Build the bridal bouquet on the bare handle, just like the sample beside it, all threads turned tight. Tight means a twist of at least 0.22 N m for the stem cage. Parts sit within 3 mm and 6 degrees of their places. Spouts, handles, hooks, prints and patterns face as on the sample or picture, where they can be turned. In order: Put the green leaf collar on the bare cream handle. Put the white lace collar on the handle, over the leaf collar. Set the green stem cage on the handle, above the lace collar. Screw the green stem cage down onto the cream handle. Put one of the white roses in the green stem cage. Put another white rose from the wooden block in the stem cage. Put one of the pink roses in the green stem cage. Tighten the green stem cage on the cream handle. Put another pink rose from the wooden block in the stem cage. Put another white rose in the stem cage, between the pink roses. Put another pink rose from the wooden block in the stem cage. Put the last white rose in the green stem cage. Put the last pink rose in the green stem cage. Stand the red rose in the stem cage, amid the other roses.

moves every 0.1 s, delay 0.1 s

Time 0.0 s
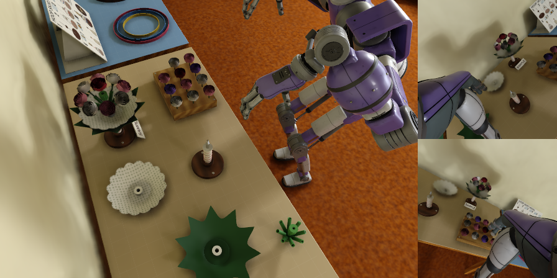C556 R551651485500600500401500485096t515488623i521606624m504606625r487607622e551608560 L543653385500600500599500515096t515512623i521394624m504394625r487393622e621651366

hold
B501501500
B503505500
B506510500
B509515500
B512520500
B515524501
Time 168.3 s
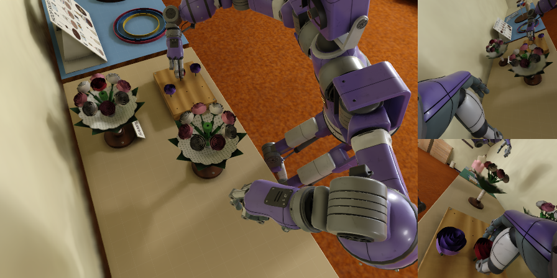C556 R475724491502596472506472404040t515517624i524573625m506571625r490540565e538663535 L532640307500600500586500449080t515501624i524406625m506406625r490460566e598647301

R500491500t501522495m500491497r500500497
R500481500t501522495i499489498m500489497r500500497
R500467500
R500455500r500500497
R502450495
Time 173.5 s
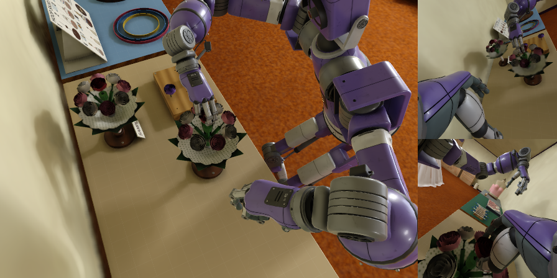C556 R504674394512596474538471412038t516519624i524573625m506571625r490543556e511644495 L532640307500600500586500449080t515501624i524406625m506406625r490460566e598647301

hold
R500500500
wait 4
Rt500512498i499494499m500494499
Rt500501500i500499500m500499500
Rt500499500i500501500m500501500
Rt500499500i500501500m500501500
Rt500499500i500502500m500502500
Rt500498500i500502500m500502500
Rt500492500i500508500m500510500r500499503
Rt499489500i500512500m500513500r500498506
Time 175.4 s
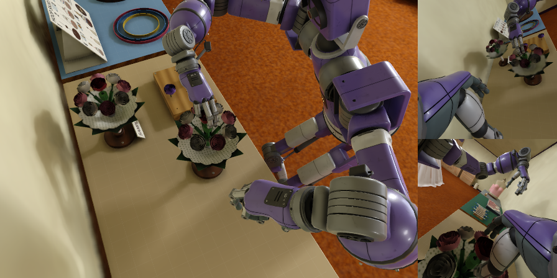C556 R504674394512596474538471412066t515506625i524587625m506587626r490540565e511644495 L532640307500600500586500449080t515501624i524406625m506406625r490460566e598647301

hold
R500497500
R500492501501500500500
R501483501
R505472501
R514466502
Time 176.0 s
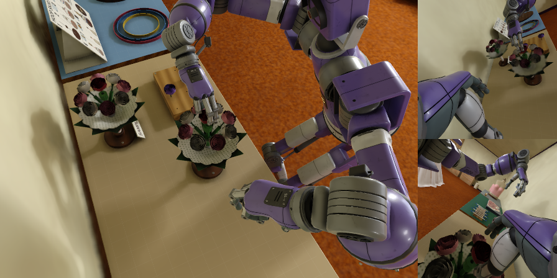C556 R504669394512596475538472412066t515506625i523587625m506587626r490540566e511641494 L532640307500600500586500449080t515501624i524406625m506406625r490460566e598647301

R525465504
R535472506
R542485508
R545495508
R543499507
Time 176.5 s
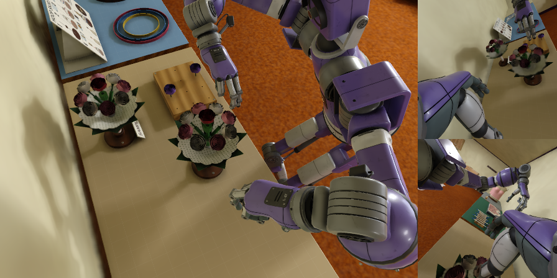C556 R521656397512596475538472412066t515506625i523587625m506587626r490540566e514632499 L532640307500600500586500449080t515501624i524406625m506406625r490460566e598647301

R536500506
R526500504
R515500502
hold
hold
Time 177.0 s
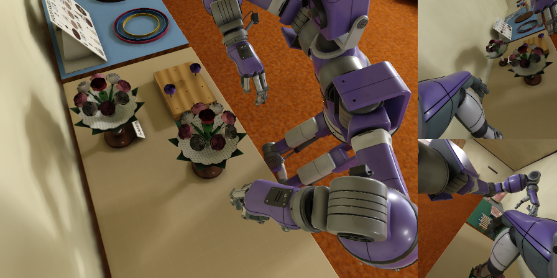C556 R536655399512596475538472412066t515506625i523587625m506587626r490540566e517628504 L532640307500600500586500449080t515501624i524406625m506406625r490460566e598647301

hold
R500500500
hold
hold
hold
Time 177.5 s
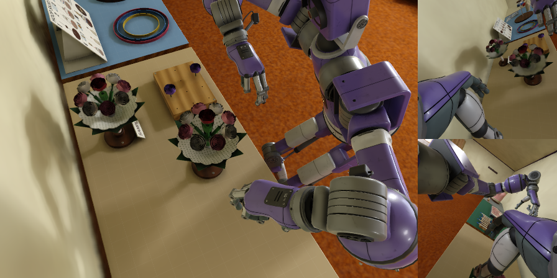C556 R536655399512596475538472412066t515506625i523587625m506587626r490540566e517628504 L532640307500600500586500449080t515501624i524406625m506406625r490460566e598647301

hold
hold
hold
hold
hold
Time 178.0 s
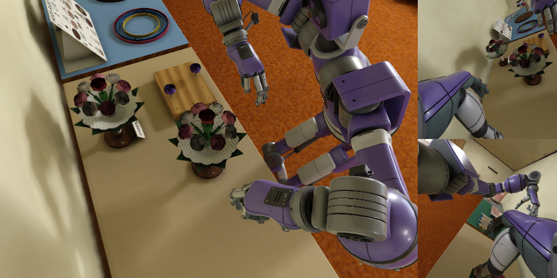C556 R536655399512596475538472412066t515506625i523587625m506587626r490540566e517628504 L532640307500600500586500449080t515501624i524406625m506406625r490460566e598647301

done
